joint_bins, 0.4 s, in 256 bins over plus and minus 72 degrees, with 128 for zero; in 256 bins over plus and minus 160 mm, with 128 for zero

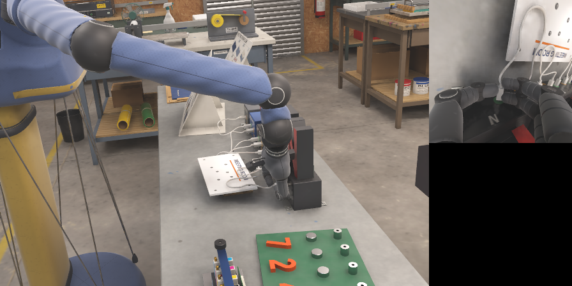R joints 75 64 -95 61 -66 33 -6, 771 -663 37, 9 50 -86, -11 86 49, 4, tips 0 -15 159, 15 11 158, -15 12 161. Torso joints 852. Base. Camera 497 -1860 673, 8 93 -37, 99 -12 -8

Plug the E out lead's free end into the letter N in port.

128 127 128 126 127 129 127 0 128 128 128 128 128 128 128 128 128 128 128 128 128
